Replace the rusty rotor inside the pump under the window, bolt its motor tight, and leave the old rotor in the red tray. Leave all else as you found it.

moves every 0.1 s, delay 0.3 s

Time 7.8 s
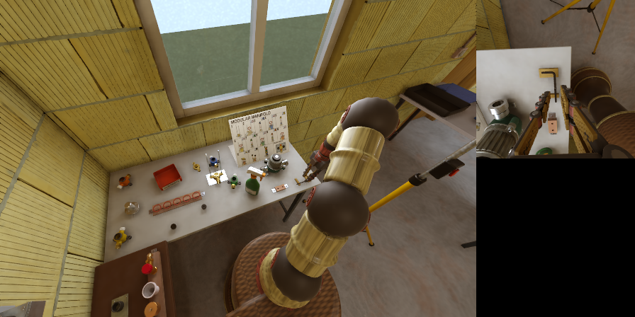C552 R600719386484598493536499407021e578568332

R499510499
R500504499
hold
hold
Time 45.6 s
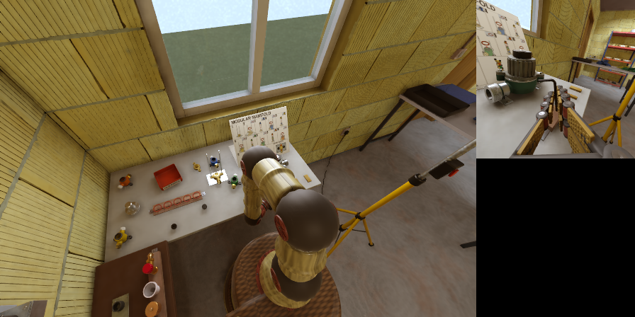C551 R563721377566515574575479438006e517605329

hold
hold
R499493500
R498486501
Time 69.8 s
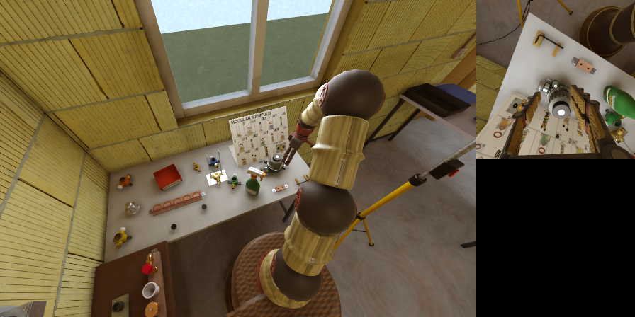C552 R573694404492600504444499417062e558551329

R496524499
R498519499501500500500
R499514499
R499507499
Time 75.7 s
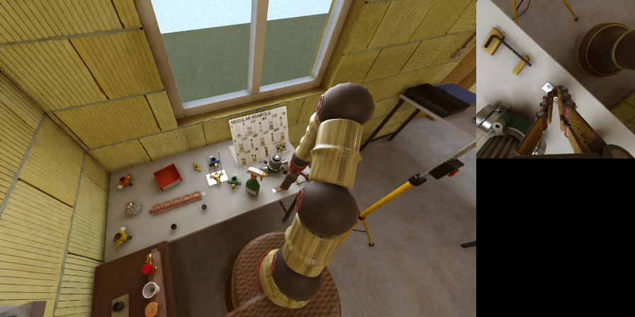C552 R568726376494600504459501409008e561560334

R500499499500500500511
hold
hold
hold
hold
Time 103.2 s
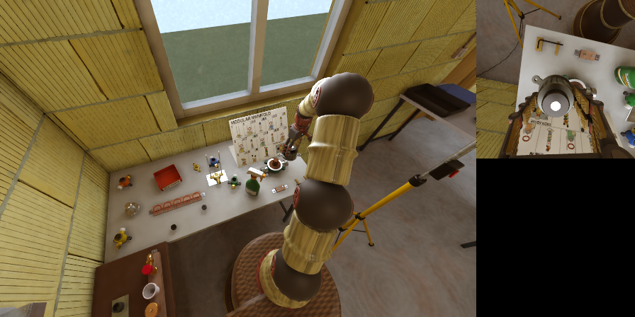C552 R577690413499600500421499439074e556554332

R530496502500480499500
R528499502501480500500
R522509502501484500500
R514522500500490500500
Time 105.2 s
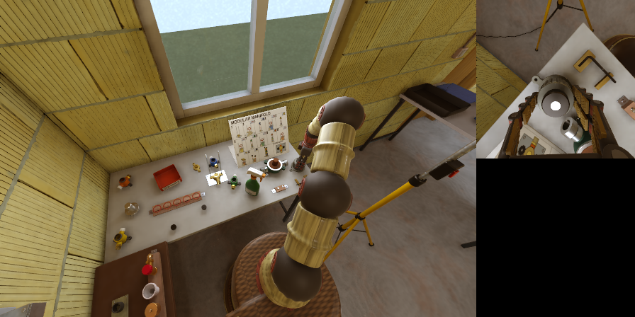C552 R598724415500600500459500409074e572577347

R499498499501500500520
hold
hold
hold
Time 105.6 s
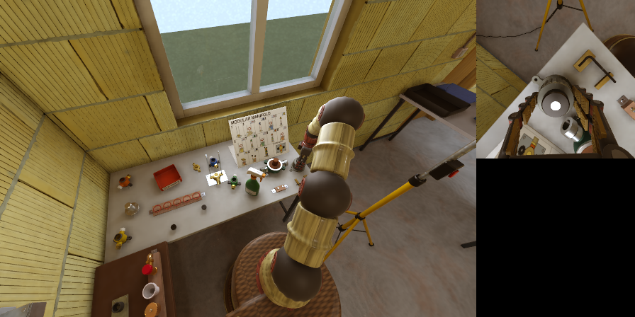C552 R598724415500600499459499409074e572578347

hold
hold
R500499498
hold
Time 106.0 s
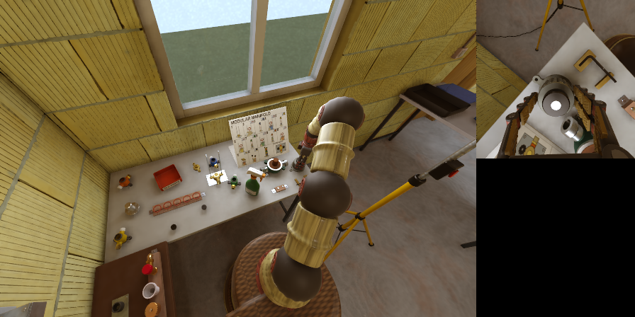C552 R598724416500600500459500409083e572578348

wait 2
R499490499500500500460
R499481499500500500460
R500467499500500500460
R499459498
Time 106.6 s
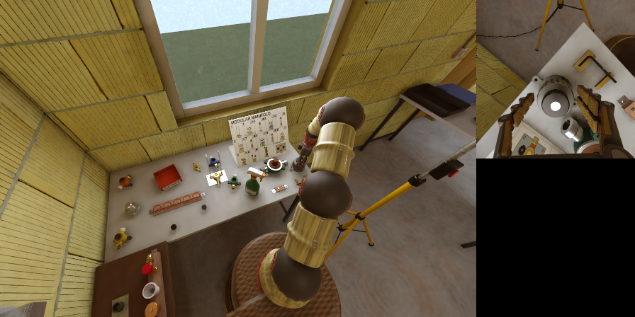C552 R598724416500600500459500409094e572578348

R499452498500501500500
R496455498500502500462
R487467497500508500500
R477483496499515500500
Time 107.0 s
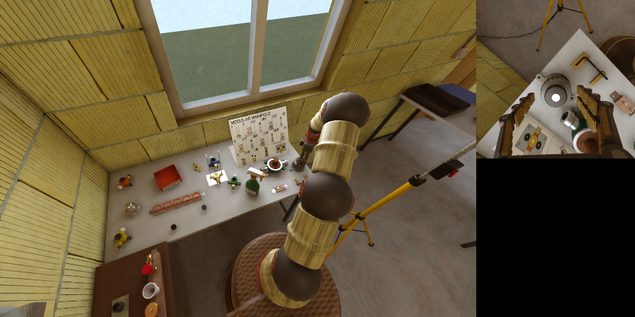C552 R598713416500600500459500409090e570571343

R471494495499519501500
R471497496500519501500
R471499495500519500500
R471498494500519500500
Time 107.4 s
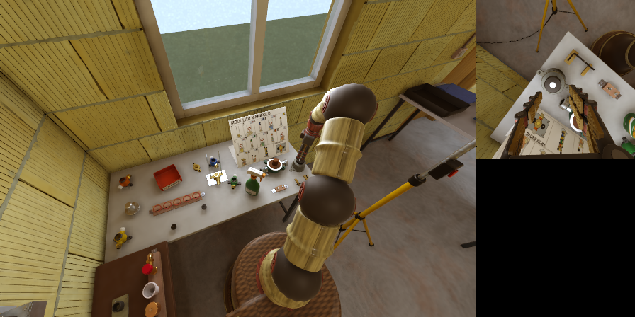C552 R593700415500600500449500414056e566563339

R471498494500519501500
R471498495500519501500
R471498496500519500500
R471498495500519500500
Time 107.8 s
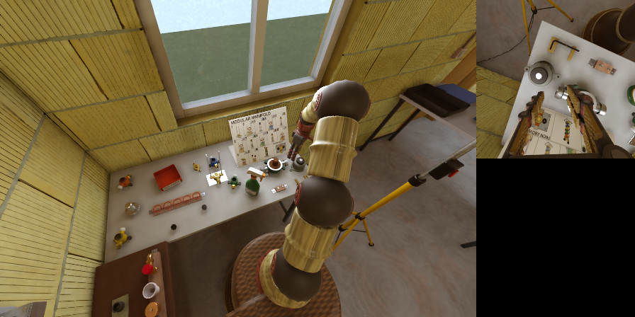C552 R581700413500600500426500433052e559560337

R471499494500520501500
R471498495500520501500
R472502495500519501500
R474506495500517500500
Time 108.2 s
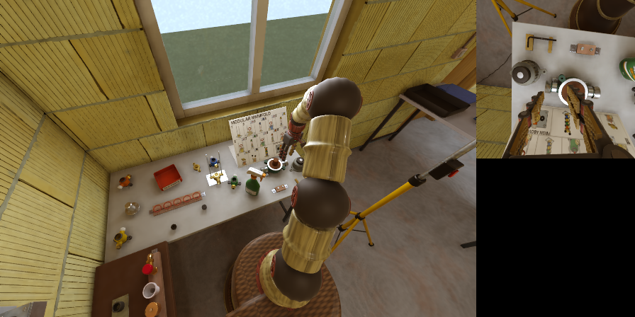C552 R571700412501600500412500453052e554558337

R483515496500511500500
R493522498
R500524499
R501518499
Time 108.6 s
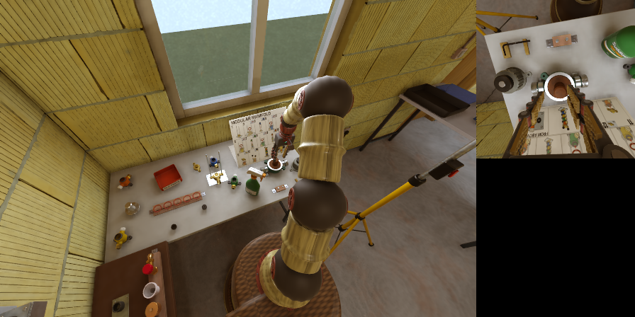C552 R560702411500600500402500478052e549557337

R500508499
R499502498
hold
hold
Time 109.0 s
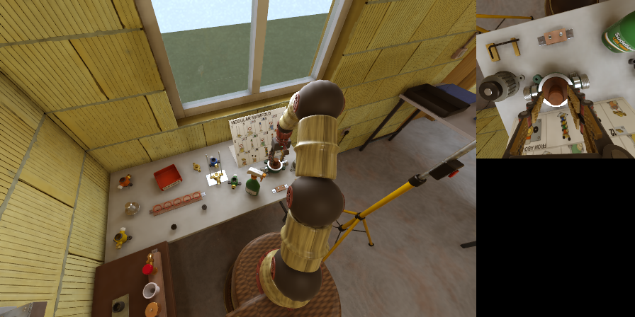C552 R558711410500600499402500482052e549562341

R500498499500500500460
R500498499500500500460
R499498499500500500460
hold
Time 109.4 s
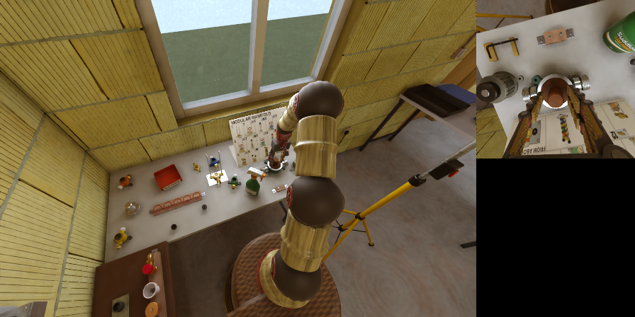C552 R558712410500600500402500481052e549563341

hold
R500498499501500500460
R500498499501500500461
hold
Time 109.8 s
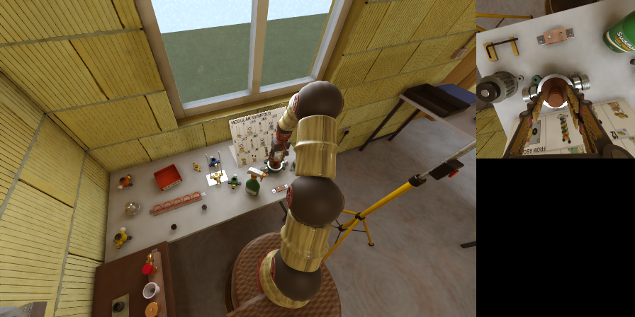C552 R558712410500600499402500481046e549563341

hold
hold
hold
hold
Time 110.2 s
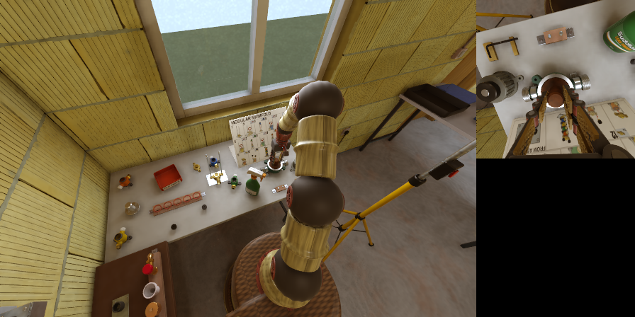C552 R558712410500600500402500481033e549563341

R500493499
R500488499
R500481499
R499472499
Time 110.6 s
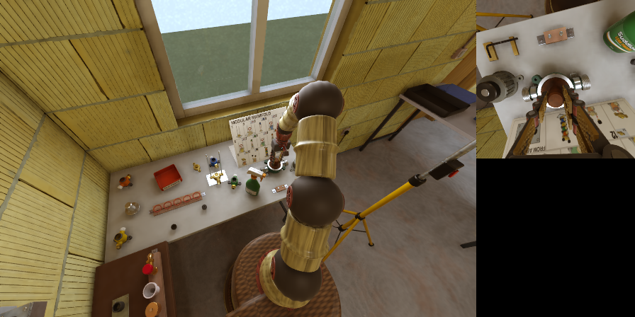C552 R558712410500600500402500481032e549563341

R498456499500500500500
R495440500
R486440499500499500500
R476453501499497500500
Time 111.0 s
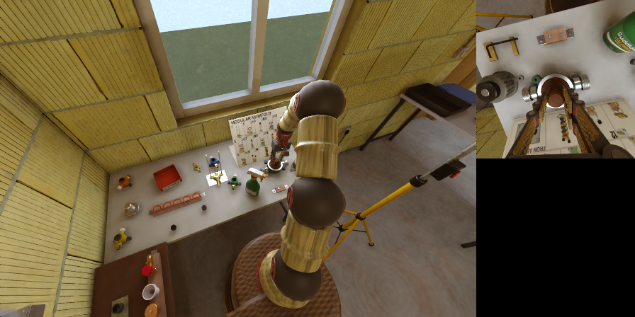C552 R558711408500600500402500481032e549561337

R463460507499496500500
R454468507499495500500
R448473505499494500500
R447473504500494501500
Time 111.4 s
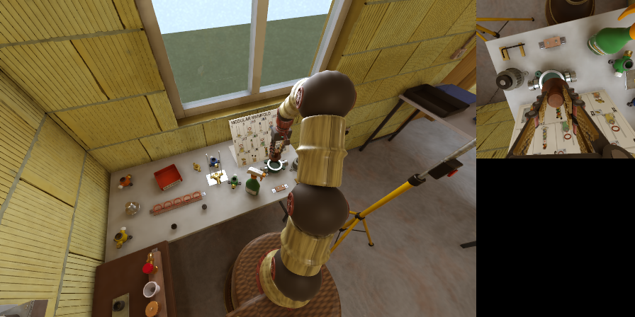C551 R553688412500600501402500480032e545551331

R447474504500494501500
R448474504500494501500
R447475505500494501500
R447475505500494501500
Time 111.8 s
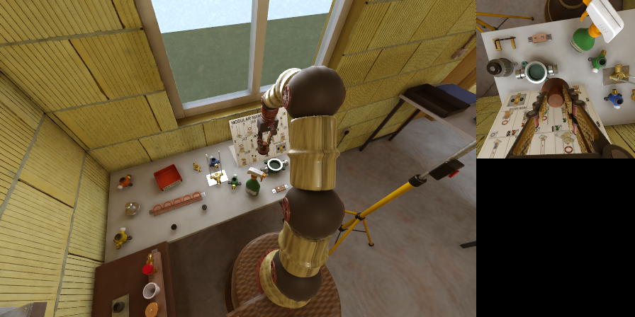C552 R531676414501600500404500471032e535547326

R447475505500494501500
R447475505500494501500
R447477504501494501500
R446479503501494501500
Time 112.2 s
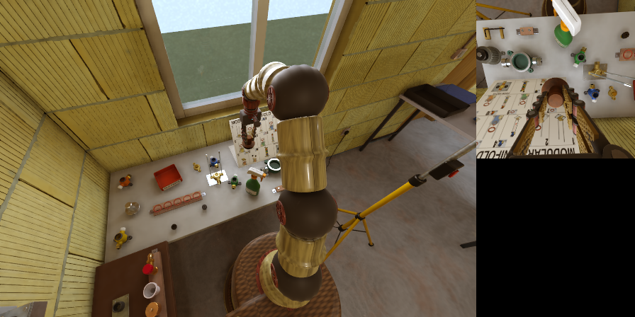C552 R513667417500600500407500464032e528547325

R445483501500494500500
R444489498500494500500
R443496495500494501500
R444502491500494501500
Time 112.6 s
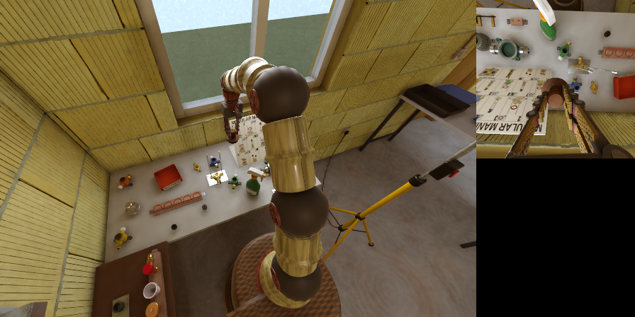C552 R491659419500600500410500456032e520547325

R446509488500494501500
R448514486500494501500
R451519484500494501500
R453522482501494501500
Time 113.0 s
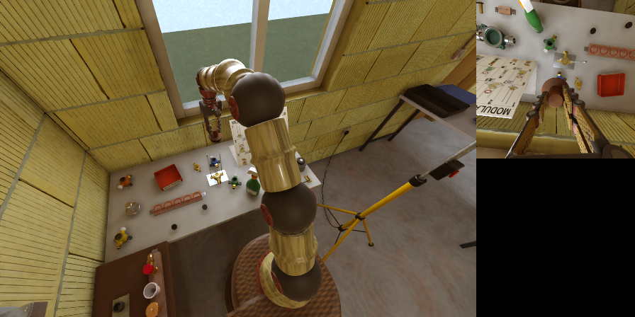C552 R468657417501600500414500449032e510551327

R454524481500494501500
R453523481500494501500
R453523482500494501500
R453524482500494501500
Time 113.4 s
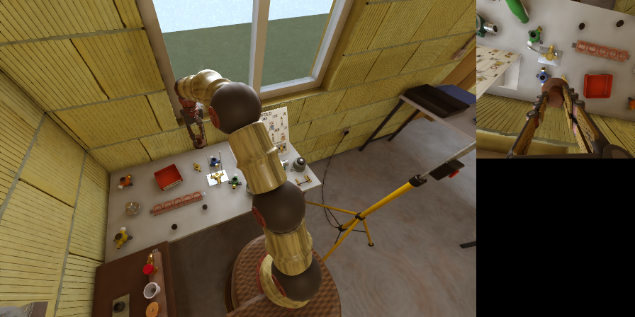C552 R447665412501600500419501442032e499556328

R453524482500494501500
R453524481500495501500
R453523481500495501500
R454524482500494501500
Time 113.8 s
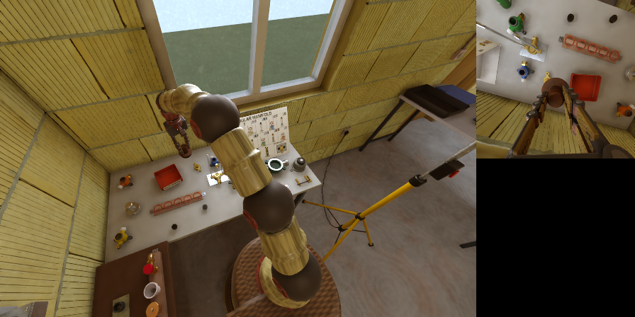C552 R428676405501600500424500435032e488564328

R458527484501494501500
R464532486501496501500
R474536489500497501500
R485537494500498501500
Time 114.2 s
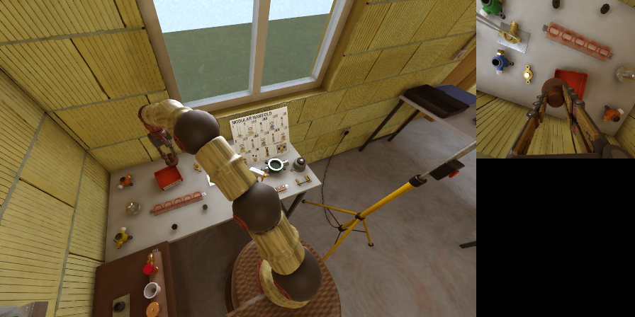C552 R408686397501600499429500429032e476574328

R494530498
R500519499
R502509499
R503503499
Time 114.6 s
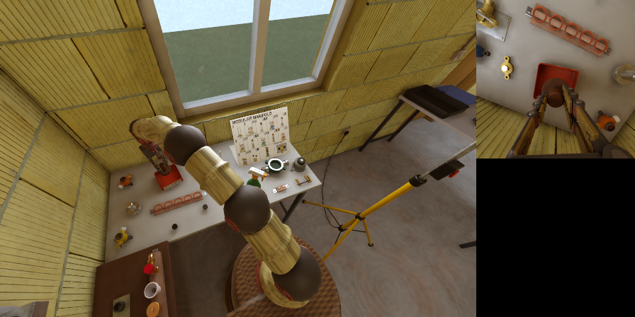C552 R396702393501600500433500426032e468586329

hold
hold
hold
hold
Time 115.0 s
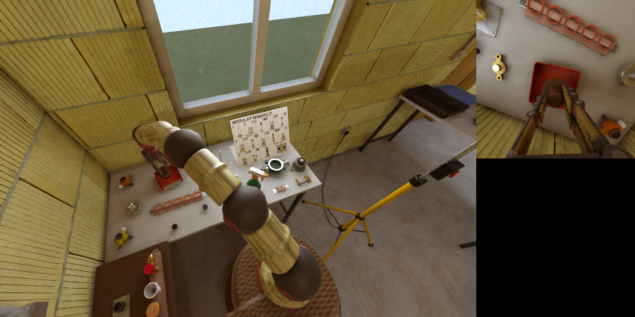C552 R396708393500600500433500426032e466589329

hold
R503497500
R504497500
hold
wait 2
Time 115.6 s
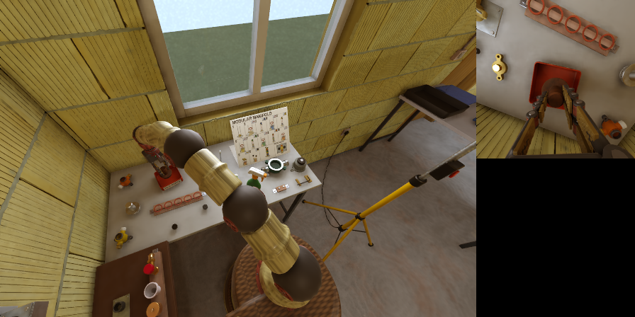C552 R396708393500600500433500426032e466589330

R502504499
R503512499
R503519499
R502520500
R501516499
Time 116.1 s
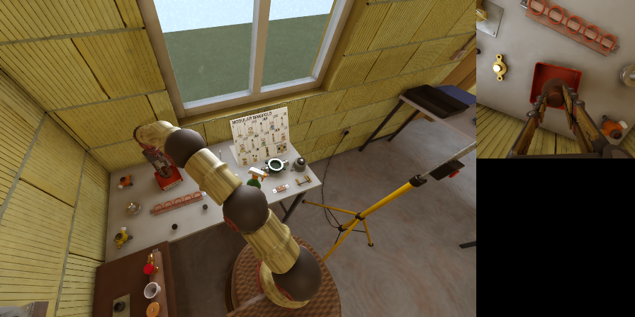C552 R396709393500600500433500426032e467589330

R501510499
R501505499
R502504499
hold
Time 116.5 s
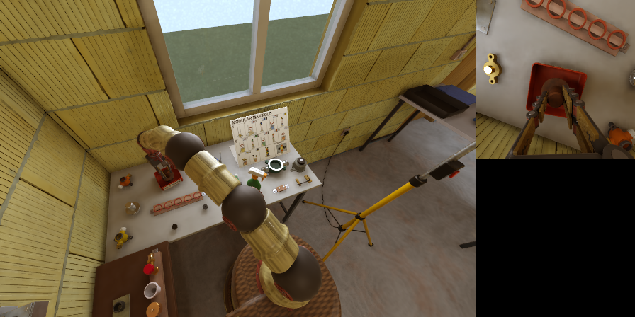C552 R397717393500600500433500426032e465594331

hold
hold
R502500499500500500522
hold
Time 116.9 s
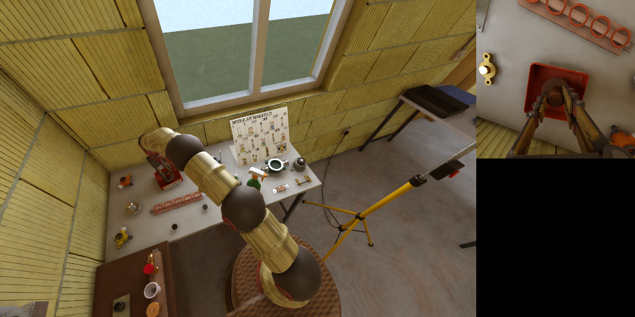C552 R397720393500600500433500426032e465596332

hold
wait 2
R501497499
hold
hold
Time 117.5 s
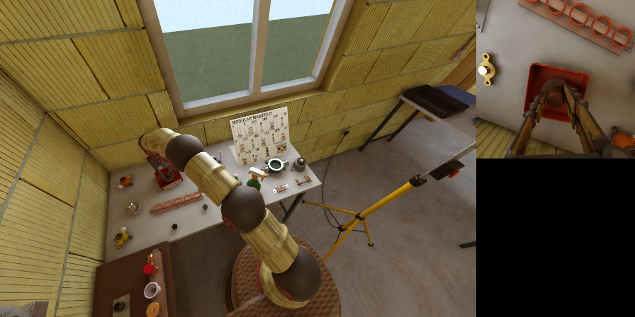C552 R397721393500600500433500426045e465596332

hold
hold
R502490499
R501481499
R500467498
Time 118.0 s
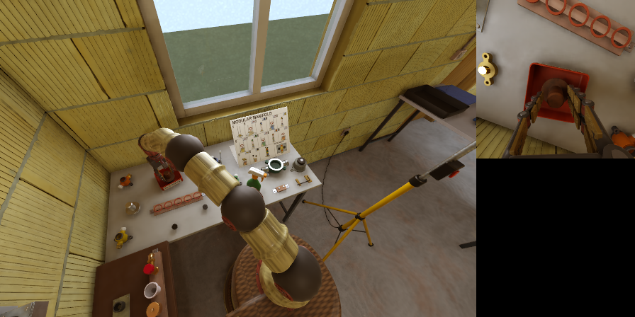C552 R397720393500600500433500426054e465596332

R498460494500499500500
R491458484
R483463472500498500500
R474475462500497500500
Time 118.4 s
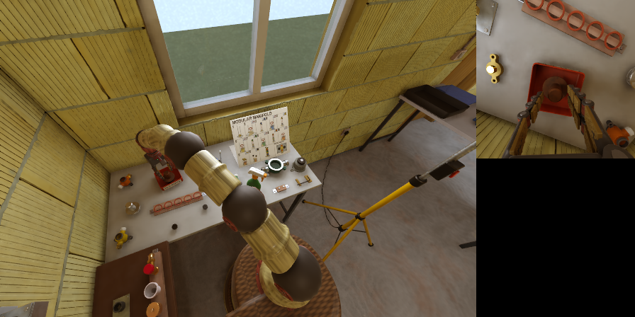C552 R396712392500600500433500426054e466592330

R470487458499496500500
R469497455499496500500
R468498455500496500500
R469498455500496500500
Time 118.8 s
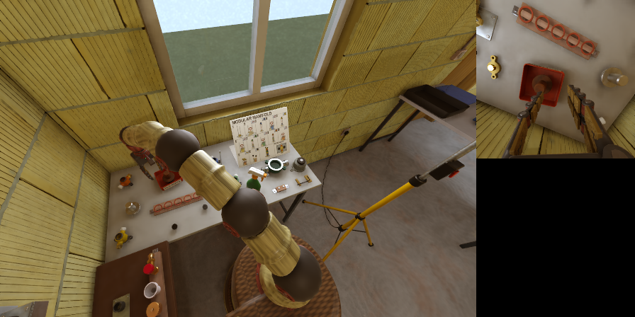C552 R388699381500600501436500423054e464584324

R469498455499496500500
R470498455499496501500
R470500456500496501500
R474507461500496501500
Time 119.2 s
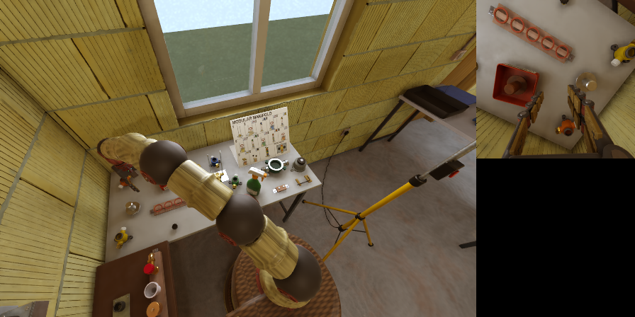C552 R375700364500600500440501420054e458584315

R479514468
R488518480
R494516491500499501500
R500509498
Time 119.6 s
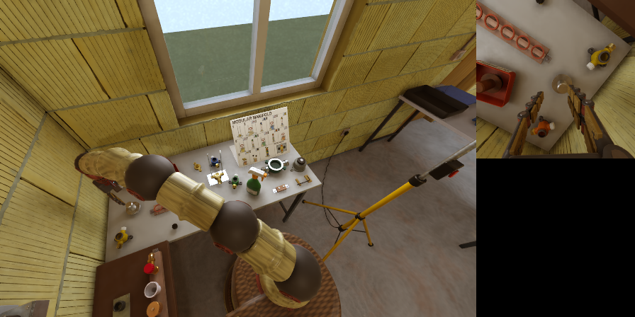C551 R363702348500600500445500417054e451588307

Re493509504
hold
hold
R502498499500500500500
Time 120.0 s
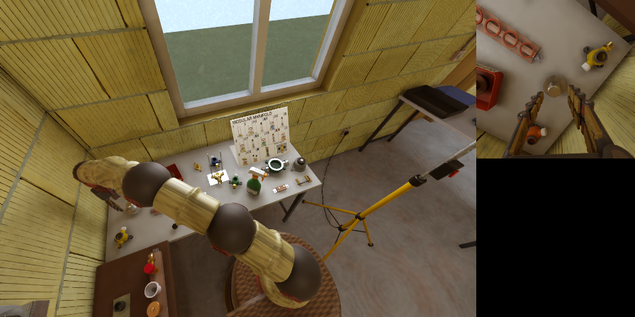C551 R360708344500600500446500416054e448592305

R502499499
R501504501
R501509503
R501515504
R500518503
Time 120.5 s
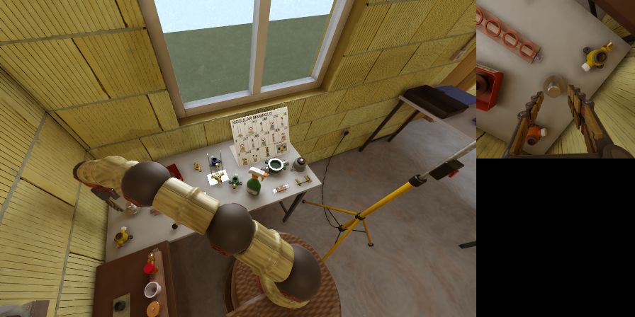C551 R360708344500600500446500416054e448592305

R501519501
R501516500
R502514499
R502511499
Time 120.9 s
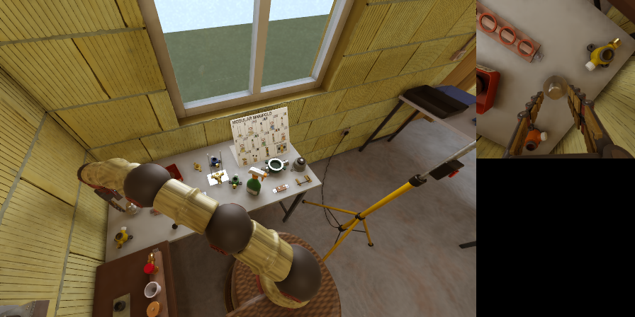C551 R360714345500600500446500416054e447597306

R502506499
hold
hold
hold
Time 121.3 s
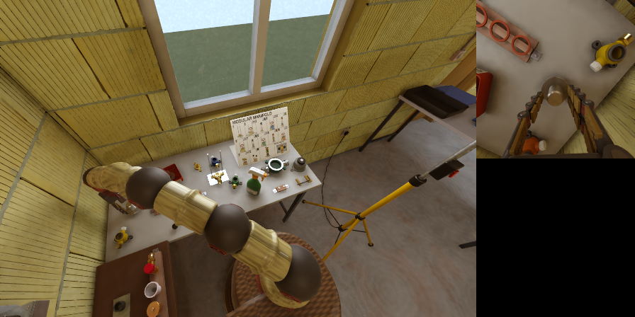C551 R360721345500600500446500416054e445601307

R502498500500500500460
R501498500500500500460
R501498500500500500460
hold
R502498499500500500460
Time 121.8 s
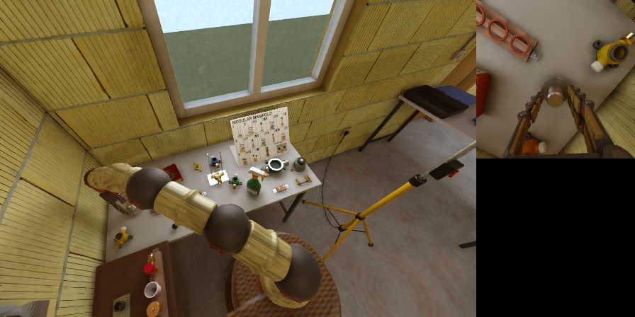C551 R360722345500600500446500416054e445601307

R502497499500500500460
R502497499500500500464
hold
hold
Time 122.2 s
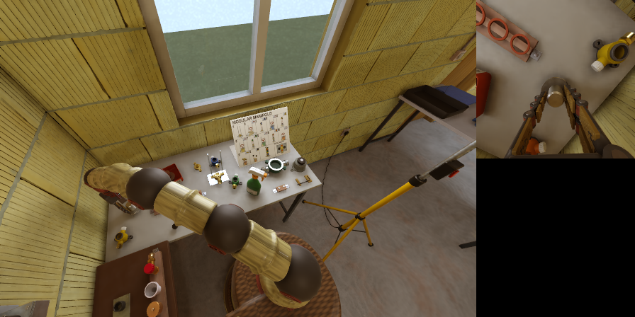C551 R360722345500600500446500416036e445602307

hold
hold
hold
hold
